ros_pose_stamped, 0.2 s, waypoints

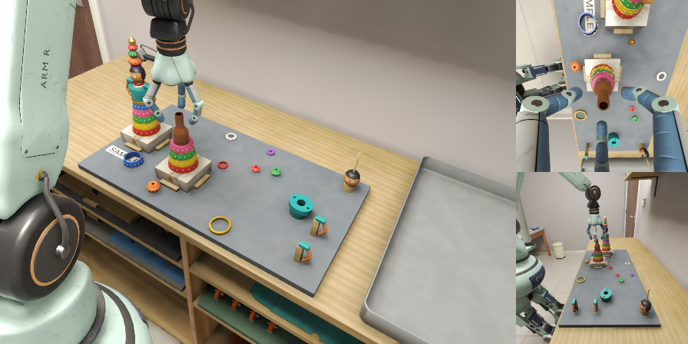R 424 148 212, 0 0 -100, 87 -50 0, 65, tips 0 -41 146, 35 20 146, -35 20 146. Base. Camera -107 -354 678, 66 35 -67, 52 -85 7
pose: {position: {x: 0.4244, y: 0.1478, z: 0.2121}, orientation: {x: 0.865, y: 0.501, z: 0.002, w: 0.001}}
gripper: {position: 0.0652}
thumb: {thumb_x: 0.0000, thumb_y: -0.0409, thumb_z: 0.1460}
index: {index_x: 0.0351, index_y: 0.0203, index_z: 0.1462}
middle: {middle_x: -0.0352, middle_y: 0.0199, middle_z: 0.1463}
base: {forward: 0.0000, left: 0.0000, turn_left: 0.000}

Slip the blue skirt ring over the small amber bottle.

pose: {position: {x: 0.3729, y: 0.1750, z: 0.1821}, orientation: {x: 0.812, y: 0.583, z: 0.001, w: 0.000}}
gripper: {position: 0.0653}
thumb: {thumb_x: 0.0000, thumb_y: -0.0412, thumb_z: 0.1461}
index: {index_x: 0.0353, index_y: 0.0205, index_z: 0.1463}
middle: {middle_x: -0.0356, middle_y: 0.0201, middle_z: 0.1464}
base: {forward: -0.0001, left: 0.0002, turn_left: 0.000}
